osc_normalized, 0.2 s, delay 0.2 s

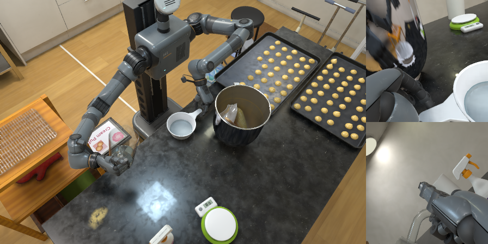R 472 -573 207, 32 95 2, 94 -32 10, 0, tips 68 95 79, 25 42 61, 6 43 56, -14 44 54. L 452 -148 61, 0 -34 -94, -100 1 0, 14, tips 17 -25 123, 25 -67 125, 6 -45 64, -14 -43 56. Camera 902 -769 1111, -37 41 -83, 72 69 2

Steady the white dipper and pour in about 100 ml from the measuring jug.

[0.137, 0.194, 0.023, -0.004, -0.075, -0.078, 1.00, 0.000, 0.000, 0.000, 0.000, 0.000, 0.000, 0.000, 0.000, 0.000, 0.000, -0.004, -0.010, 0.000, 0.000, 0.000, 0.000, 0.000, 0.000, 1.00, 0.000, 0.000, 0.000, 0.000, 0.000, 0.000, 0.000, 0.000, 0.000, 0.000, 0.000, 0.000]
